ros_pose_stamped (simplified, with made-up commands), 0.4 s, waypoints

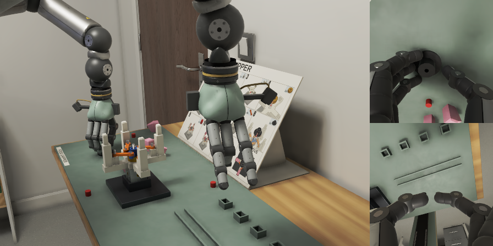R 501 -287 183, 0 0 -100, -26 -97 0, 8, tips 0 -13 129, 23 103 129, 0 12 131, -23 101 130. L 429 279 34, -1 0 -100, 71 71 0, 41, tips 0 26 144, 23 -22 145, 0 -33 147, -23 -22 145. Base. Camera 172 -856 479, 40 86 -32, 90 -43 -4
right_pose: {position: {x: 0.5010, y: -0.2868, z: 0.1827}, orientation: {x: 0.992, y: -0.130, z: -0.002, w: 0.001}}
right_gripper: {position: 0.0075}
right_thumb: {thumb_x: 0.0000, thumb_y: -0.0135, thumb_z: 0.1291}
right_index: {index_x: 0.0230, index_y: 0.1028, index_z: 0.1287}
right_middle: {middle_x: 0.0000, middle_y: 0.0118, middle_z: 0.1308}
right_ring: {ring_x: -0.0230, ring_y: 0.1014, ring_z: 0.1303}
left_pose: {position: {x: 0.4294, y: 0.2785, z: 0.0343}, orientation: {x: -0.384, y: -0.924, z: 0.000, w: 0.004}}
left_gripper: {position: 0.0408}
left_thumb: {thumb_x: 0.0000, thumb_y: 0.0255, thumb_z: 0.1437}
left_index: {index_x: 0.0230, index_y: -0.0217, index_z: 0.1454}
left_middle: {middle_x: 0.0000, middle_y: -0.0330, middle_z: 0.1467}
left_ring: {ring_x: -0.0230, ring_y: -0.0217, ring_z: 0.1454}
base: {forward: 0.0000, left: 0.0000, turn_left: 0.000}

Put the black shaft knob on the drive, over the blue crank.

right_pose: {position: {x: 0.5009, y: -0.2867, z: 0.1827}, orientation: {x: 0.992, y: -0.130, z: -0.002, w: 0.000}}
right_gripper: {position: 0.0079}
right_thumb: {thumb_x: 0.0000, thumb_y: -0.0134, thumb_z: 0.1292}
right_index: {index_x: 0.0230, index_y: 0.1029, index_z: 0.1287}
right_middle: {middle_x: 0.0000, middle_y: 0.0119, middle_z: 0.1308}
right_ring: {ring_x: -0.0230, ring_y: 0.1030, ring_z: 0.1296}
left_pose: {position: {x: 0.4294, y: 0.2756, z: 0.0316}, orientation: {x: -0.383, y: -0.924, z: 0.000, w: 0.004}}
left_gripper: {position: 0.0395}
left_thumb: {thumb_x: 0.0000, thumb_y: 0.0275, thumb_z: 0.1445}
left_index: {index_x: 0.0230, index_y: -0.0259, index_z: 0.1458}
left_middle: {middle_x: 0.0000, middle_y: -0.0285, middle_z: 0.1467}
left_ring: {ring_x: -0.0230, ring_y: -0.0259, ring_z: 0.1458}
base: {forward: 0.0000, left: 0.0001, turn_left: 0.000}
